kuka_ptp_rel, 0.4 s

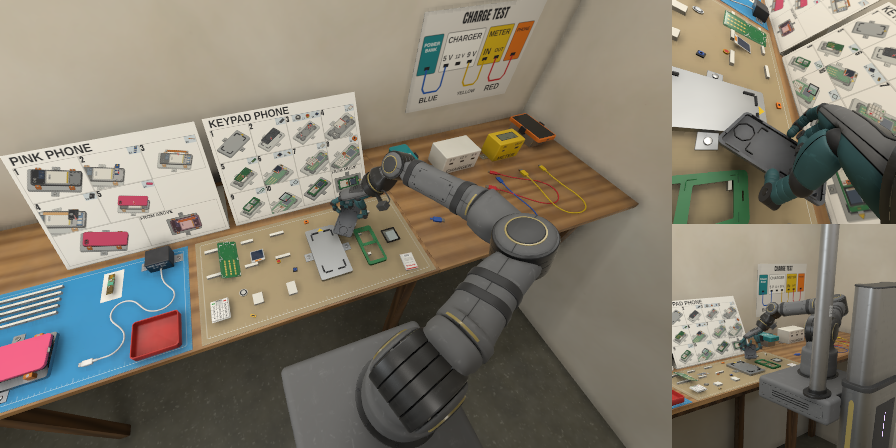R joints 73 78 78 92 -47 52 -46, 510 -80 51, -8 6 -99, 63 77 0, 31, tips 13 10 91, 13 69 92, 5 38 54. Torso joints 529. Base. Camera 11 133 693, 59 -21 -78, -33 -94 0

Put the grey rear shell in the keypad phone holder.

PTP_REL {A1 -5.28, A2 2.14, A3 1.37, A4 -0.54, A5 2.81, A6 12.04, A7 -12.19}
GRIP(16.3)
